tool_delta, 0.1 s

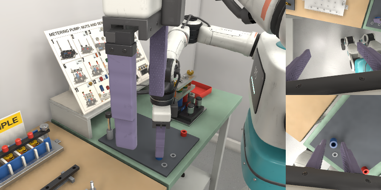R 53 501 596, 0 100 0, 6 0 100, 40. L 2 184 303, 0 100 0, 31 0 95, 128. Base. Camera 549, 0 47 88, 100 0 0

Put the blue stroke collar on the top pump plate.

R500500511500500500500 B500500500
